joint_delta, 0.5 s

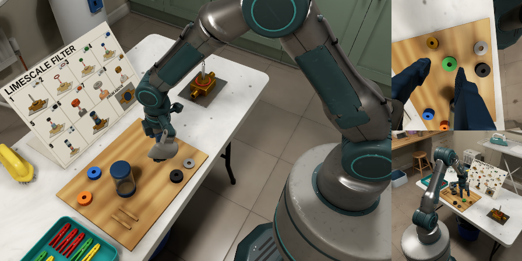R joints -31 35 108 -1 37 -43, 480 269 76, 0 -1 -100, -96 27 0, 55. Torso joints 106. Base. Camera -48 597 876, 49 -43 -76, -66 -75 0

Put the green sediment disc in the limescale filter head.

R499505503508493494500 B500500500
